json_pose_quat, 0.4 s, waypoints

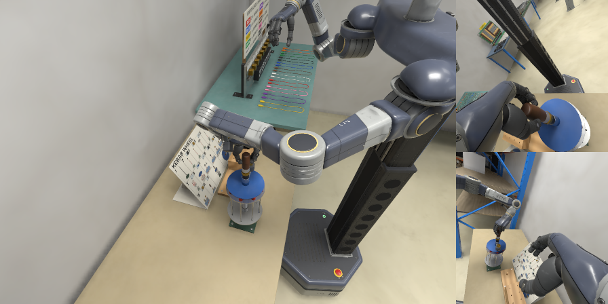R 331 -291 1372, 0 42 -91, 79 55 26, 56, tips 15 11 124, 24 82 125, 7 82 126, -10 40 66, -21 39 60. L 469 124 1127, 0 0 -100, 94 35 0, 24, tips 15 -27 124, 24 -66 125, 5 -66 125, -10 -43 56, -22 -41 51. Base. Camera 474 711 1753, 7 -71 -71, -100 -6 -4
{"right": {"position": [0.331, -0.291, 1.372], "rotation": [0.092, -0.433, -0.876, -0.193], "gripper": 0.056, "thumb": [0.015, 0.011, 0.124], "index": [0.024, 0.082, 0.125], "middle": [0.007, 0.082, 0.126], "ring": [-0.010, 0.040, 0.066], "little": [-0.021, 0.039, 0.060]}, "left": {"position": [0.469, 0.124, 1.127], "rotation": [0.001, 0.571, 0.821, -0.002], "gripper": 0.024, "thumb": [0.015, -0.027, 0.124], "index": [0.024, -0.066, 0.125], "middle": [0.005, -0.066, 0.125], "ring": [-0.010, -0.043, 0.056], "little": [-0.022, -0.041, 0.051]}, "base": [0.000, 0.000, 0.000]}

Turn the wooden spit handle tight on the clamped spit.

{"right": {"position": [0.332, -0.292, 1.371], "rotation": [0.093, -0.433, -0.876, -0.192], "middle": [0.007, 0.083, 0.126]}, "left": {"position": [0.470, 0.123, 1.128], "rotation": [0.000, 0.504, 0.864, 0.001], "gripper": 0.026, "thumb": [0.015, -0.025, 0.124], "index": [0.025, -0.068, 0.125], "middle": [0.005, -0.068, 0.125], "ring": [-0.010, -0.042, 0.056], "little": [-0.021, -0.041, 0.051]}}
